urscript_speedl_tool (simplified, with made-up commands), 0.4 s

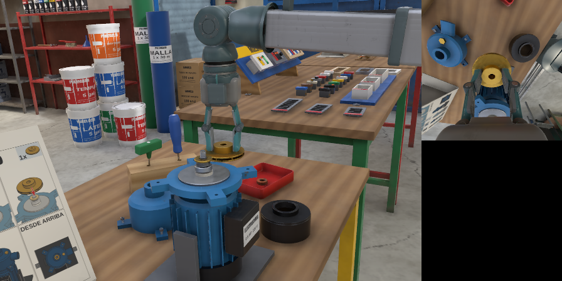R 13 256 757, 0 100 0, 98 0 -21, 40. Base. Camera 451, -2 31 95, 100 5 0

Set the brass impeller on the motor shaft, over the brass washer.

speedl(in_tool([-0.183, -0.035, -0.138, -0.02, 0.00, -1.60]), a=5)
rq_move(174)
set_base([0.000, 0.000, 0.000])
